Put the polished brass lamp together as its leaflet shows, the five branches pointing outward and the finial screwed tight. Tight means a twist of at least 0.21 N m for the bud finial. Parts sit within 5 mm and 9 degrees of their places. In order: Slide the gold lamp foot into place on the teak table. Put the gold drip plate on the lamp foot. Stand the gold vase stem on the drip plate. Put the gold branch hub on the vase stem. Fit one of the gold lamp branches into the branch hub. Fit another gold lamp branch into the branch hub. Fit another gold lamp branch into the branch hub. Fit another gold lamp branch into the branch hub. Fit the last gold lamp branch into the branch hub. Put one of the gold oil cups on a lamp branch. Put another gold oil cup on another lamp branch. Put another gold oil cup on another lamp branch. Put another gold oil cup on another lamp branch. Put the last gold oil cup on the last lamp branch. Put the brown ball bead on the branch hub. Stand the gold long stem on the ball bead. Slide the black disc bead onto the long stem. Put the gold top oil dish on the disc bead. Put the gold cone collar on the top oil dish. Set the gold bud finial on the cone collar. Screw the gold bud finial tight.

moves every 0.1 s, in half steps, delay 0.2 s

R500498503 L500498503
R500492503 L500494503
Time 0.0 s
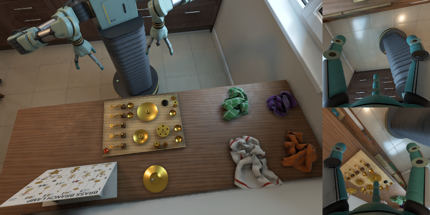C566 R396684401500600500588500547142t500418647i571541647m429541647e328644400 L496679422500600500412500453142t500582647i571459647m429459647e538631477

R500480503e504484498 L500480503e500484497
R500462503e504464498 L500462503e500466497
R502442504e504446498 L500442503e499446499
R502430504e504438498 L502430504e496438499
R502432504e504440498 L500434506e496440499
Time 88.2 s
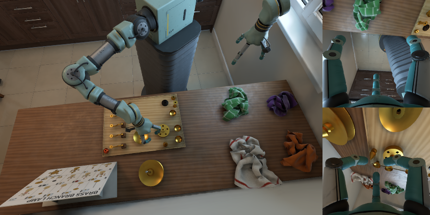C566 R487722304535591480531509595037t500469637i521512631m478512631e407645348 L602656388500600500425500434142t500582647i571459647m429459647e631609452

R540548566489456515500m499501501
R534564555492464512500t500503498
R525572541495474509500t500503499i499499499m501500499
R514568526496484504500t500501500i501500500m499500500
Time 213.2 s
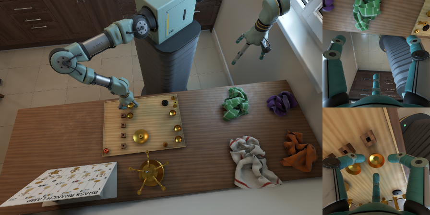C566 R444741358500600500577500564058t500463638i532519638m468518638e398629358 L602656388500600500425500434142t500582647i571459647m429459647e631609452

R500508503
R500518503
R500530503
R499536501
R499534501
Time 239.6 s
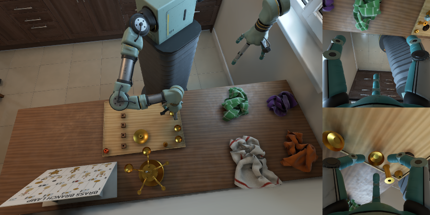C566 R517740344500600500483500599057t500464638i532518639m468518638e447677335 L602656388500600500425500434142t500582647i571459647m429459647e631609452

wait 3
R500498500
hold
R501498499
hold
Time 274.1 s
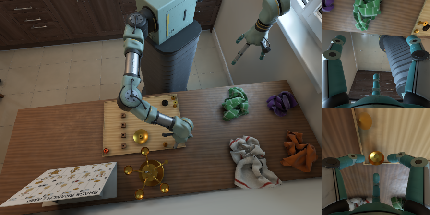C566 R525740300500600500544500590058t500463639i532518638m468518639e465650324 L602656388500600500425500434142t500582647i571459647m429459647e631608452

hold
hold
R497508503
R497518503
R497530503
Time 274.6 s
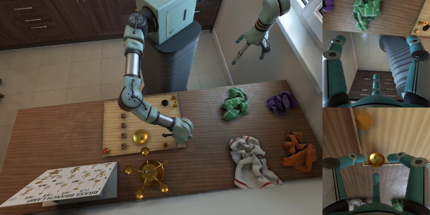C566 R525741300500600500544500590058t500463639i532518638m468518639e465650324 L602656388500600500425500434142t500582647i571459647m429459647e631608452

R497534503
R499532504
R499526504
R500514503
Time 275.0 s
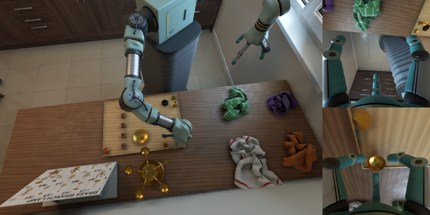C566 R524746300500600500544500590058t500463639i532518638m468518639e467654325 L603656388500600500425500434142t500582647i571459647m429459647e631608452

R500506503
hold
hold
hold
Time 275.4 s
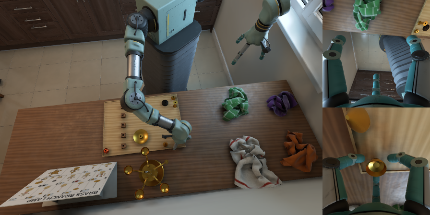C566 R524749300500600500544500590058t500463639i532518638m468518639e467655325 L602656388500600500425500434142t500582647i571459647m429459647e631608452

Rt500504496i495498494m504498494
Rt500505494
Ri496498495m504498495
Ri496498499m504498499
Ri496497500m504498500
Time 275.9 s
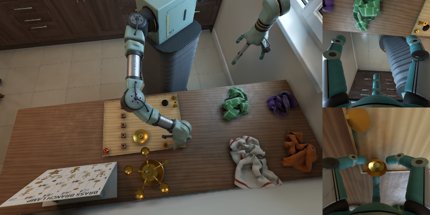C566 R524749300500600500544500590048t500468633i527516633m472516633e467655325 L602656388500600500425500434142t500582647i571459647m429459647e631608452

Rt500502500i496497500m505497500
Rt500503500i495497500m505497500
Rt500504500i495498500m505497500
Ri495498500m505497500
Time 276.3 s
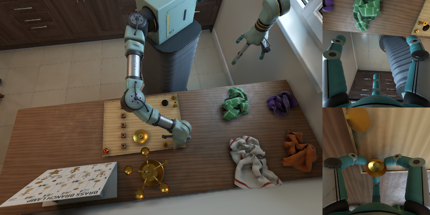C566 R524749300500600500544500590040t500469633i523513633m477513633e467655325 L602656388500600500425500434142t500582647i571459647m429459647e631608452

Rt500499500i498499498m502499498
Rt500501499i496497497m505497496
Rt500502498i495497496m506497495
Rm505497497
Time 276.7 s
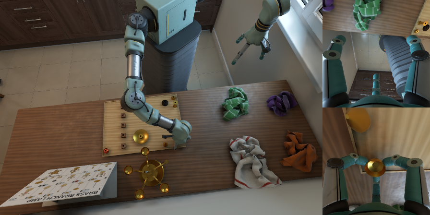C566 R524749300500600500544500590037t500469633i521512632m479512633e467655325 L602656388500600500425500434142t500582647i571459647m429459647e631608452

hold
Ri496498498
hold
hold
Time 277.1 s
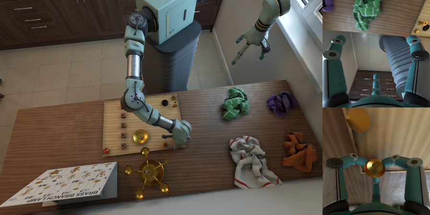C566 R524749300500600500544500590036t500470632i521511632m479512632e467655325 L602656388500600500425500434142t500582647i571459647m429459647e631608452

R500484503
R500472503
R500454503
R499444504
R499426504
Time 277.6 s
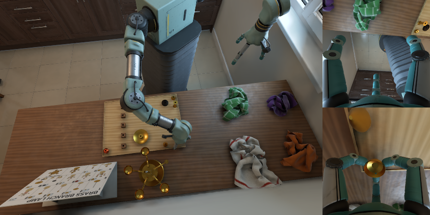C566 R524746300500600500544500590036t500470632i521511632m479512632e466653325 L602656388500600500425500434142t500582647i571459647m429459647e631608452

R497412503
R496394496
R491380489e488432495
R485370475
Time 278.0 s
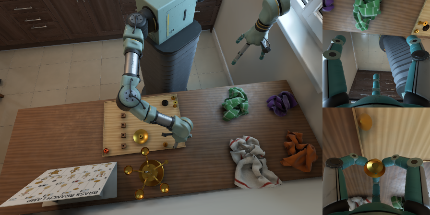C566 R524733300500600500544500590036t500470632i521511632m479512632e463646324 L602656388500600500425500434142t500582647i571459647m429459647e631608452

R477368463
R468378446
R457392429
R449414410
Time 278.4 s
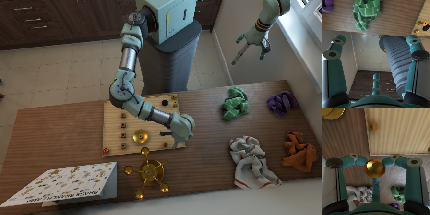C566 R521713294500600500544500590035t500470632i521511632m479512632e459634324 L602656388500600500425500434142t500582647i571459647m429459647e631608452

R441436398
R440460397
R443480399t500503499i496498499m504497499
R451502417
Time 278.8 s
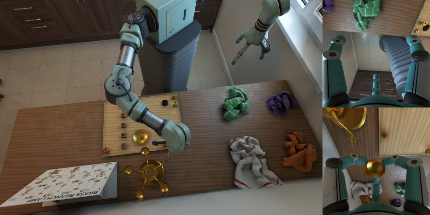C566 R512702278500600500544500590035t500470632i521511632m479512632e459630324 L602656388500600500425500434142t500582647i571459647m429459647e631608452

R462518438
R477526463
R486526482
R494518495
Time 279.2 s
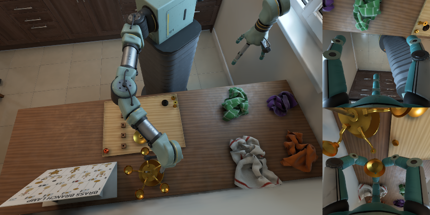C566 R505704266500600501544499590035t500470632i521511632m479511633e464633323 L602656388500600500425500434142t500582647i571459647m429459647e631608452

hold
hold
hold
hold
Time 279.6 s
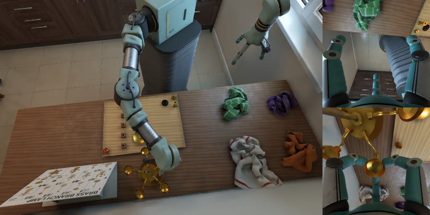C566 R505707265500600500544500590035t500470632i521511632m479511633e465634323 L602656388500600500425500434142t500582647i571459647m429459647e631608452

hold
R500496506
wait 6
R500496506
R500500508499500501500
R502508510494500503500
R502516513492500506500
R502522513490500505500
R501524511493500505500
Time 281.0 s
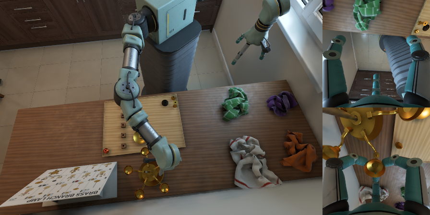C566 R505708265499600499544502590035t500470632i521511632m479511633e464635323 L602656388500600500425500434142t500582647i571459647m429459647e631608452

R500522508i497497498
R500520506
R502516504
R500514503
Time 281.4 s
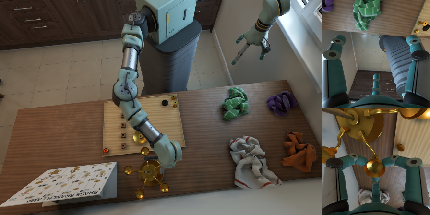C566 R505712266497600495544506590035t500470632i521510632m479511633e464636323 L602656388500600500425500434142t500582647i571459647m429459647e631608452

R500514506
R499510504
hold
hold
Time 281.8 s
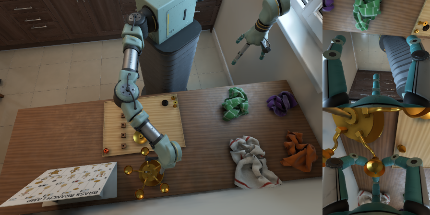C566 R505715266497600495544506590035t500470632i521510632m479511633e464638323 L602656388500600500425500434142t500582647i571459647m429459647e631608452

hold
R500496506
hold
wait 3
R499496504i497499499m503497498
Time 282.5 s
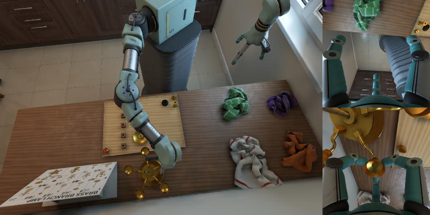C566 R505716266497600495544506590035t500470632i521510632m479511633e464638323 L602656388500600500425500434142t500582647i571459647m429459647e631608452

Rt500501499i499499499m501499499
Rt500500501i501500500m499500500
Rt500498503i502501500m499501500
Rt500497504i503501500m498502500
Rt500494507i504502500m497502500
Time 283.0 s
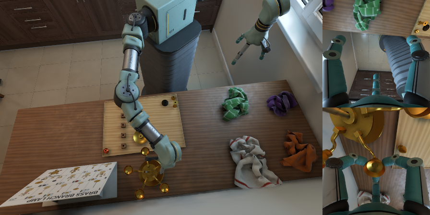C566 R505716266497600495544506590038t500469633i522511632m478512633e464638323 L602656388500600500425500434142t500582647i571459647m429459647e631608452

Rt500492509i510507507m489507507
Rt500495505i509507508
Rt500500499
Rt500501498
